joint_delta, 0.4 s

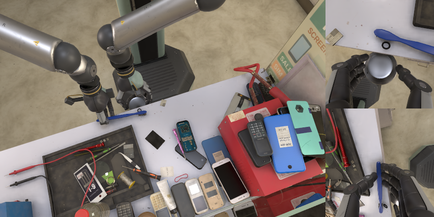R joints 93 58 -124 121 -54 -28 -29, 458 -295 21, 27 -3 -96, -96 9 -27, 5, tips 0 -13 145, 23 10 147, 0 9 147, -23 10 146. L joints 75 -23 -113 75 -75 -29 -73, 415 -171 -23, 35 3 -94, 10 -100 0, 71, tips 0 47 145, 23 -34 146, 0 -42 146, -23 -36 146. Torso joints 711. Camera 784 -180 772, -36 11 -93, 32 95 -1

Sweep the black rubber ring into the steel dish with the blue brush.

R469527521543485464492495t500510496i500495498m500491496r500497499 L497500497497503499497485t500490500i500502500m500510499r500504499 T503
